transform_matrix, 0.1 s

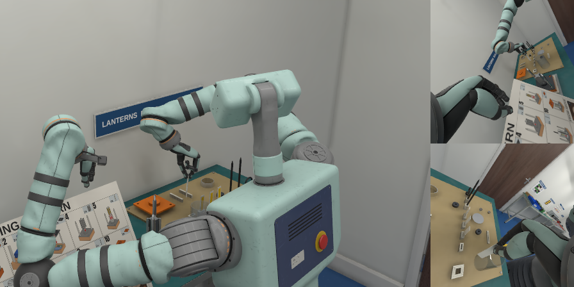R 474 -212 178, 0 -2 -100, -71 -71 1, 0, tips 13 35 104, 14 46 105, 5 37 55. L 426 200 324, 10 -14 -99, -58 80 -17, 9, tips 13 -29 105, 18 -50 105, 4 -50 106. Base. Camera -573 1013 957, 57 -73 -39, -78 -63 5
right matrix: 0.705 -0.709 -0.001 0.474 -0.709 -0.705 -0.016 -0.212 0.011 0.012 -1.000 0.178; gripper: 0.000; thumb: 0.013 0.035 0.104; index: 0.014 0.046 0.105; middle: 0.005 0.037 0.055
left matrix: -0.810 -0.578 0.101 0.426 -0.587 0.798 -0.138 0.200 -0.001 -0.171 -0.985 0.324; gripper: 0.009; thumb: 0.013 -0.029 0.105; index: 0.018 -0.050 0.105; middle: 0.004 -0.050 0.106
base: 0.000 0.000 0.000

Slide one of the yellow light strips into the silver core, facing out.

right matrix: 0.896 -0.445 -0.003 0.467 -0.445 -0.895 -0.022 -0.187 0.007 0.021 -1.000 0.199; thumb: 0.013 0.041 0.102; index: 0.015 0.040 0.103; middle: 0.005 0.037 0.054
left matrix: -0.810 -0.578 0.102 0.426 -0.587 0.798 -0.137 0.200 -0.002 -0.171 -0.985 0.324; gripper: 0.008
